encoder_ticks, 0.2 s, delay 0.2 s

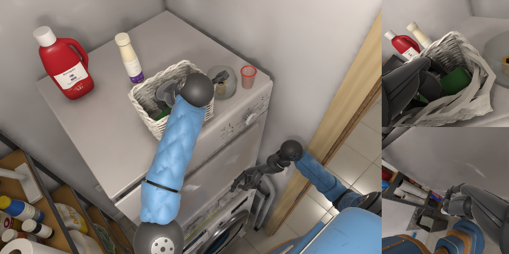R joints 5 26 0 133 74 -96 61, 313 -135 1375, -43 77 -47, 86 20 -46, 0, tips 35 77 94, 30 110 120, 6 40 65, -13 38 60. L joints 125 -7 -89 49 -98 88 -116, 559 -71 1718, 10 -5 -99, -99 -11 -10, 54, tips 17 -1 124, 26 -72 125, 6 -72 125, -15 -72 121. Torso joints 761. Camera 137 153 2294, 49 -29 -82, -63 -77 -10
2107,2347,2046,3560,2884,958,2737,0,35,77,94,30,110,120,6,40,65,-13,38,60,3472,1963,1036,2607,937,3045,723,54,17,-1,124,26,-72,125,6,-72,125,-15,-72,121,761

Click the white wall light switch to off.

2076,2374,1941,3544,2702,988,2692,0,36,77,95,30,110,120,6,40,65,-13,37,60,3489,1965,1052,2584,941,3036,715,60,17,2,123,26,-75,125,6,-76,125,-15,-75,121,761
